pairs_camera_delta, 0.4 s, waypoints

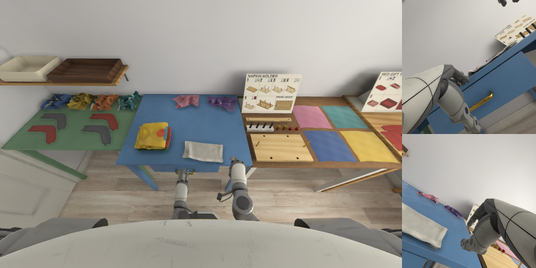R 162 159 719, 2 -8 100, 11 -99 -8, 21, tips 14 25 134, 16 77 135, 7 47 80, -11 43 71. L -92 283 828, 0 -15 99, 0 99 15, 102, tips 9 8 133, 25 -110 136, 6 -111 135, -12 -111 131. Base. Head 0 54. Camera 1577, 0 -59 -81

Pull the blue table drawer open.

R: position x=+0 y=+0 z=+0 grip=+1 thumb thumb_x=+0 thumb_y=+0 thumb_z=+0 index index_x=+1 index_y=+0 index_z=+0 middle middle_x=+0 middle_y=+0 middle_z=+0 ring ring_x=+0 ring_y=+1 ring_z=-1 | L: position x=-2 y=-3 z=+7 rotation rx=-0.5 ry=+0.0 rz=+0.0 grip=-7 thumb thumb_x=+1 thumb_y=-5 thumb_z=+0 index index_x=+0 index_y=+4 index_z=+0 middle middle_x=+0 middle_y=+5 middle_z=+0 ring ring_x=+0 ring_y=+6 ring_z=+0 | base forward=+0 left=+0 turn_left=+0.0
